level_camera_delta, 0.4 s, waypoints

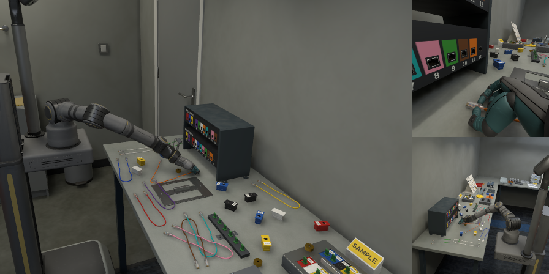R -8 707 1366, 54 73 41, 61 0 -79, 2, tips 15 28 90, 16 48 92, 6 37 56. Base. Camera 706, 2 36 93, 100 -5 0

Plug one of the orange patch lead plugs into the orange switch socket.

R501479497501504497498t501515491i503485491m500500498 B500500500
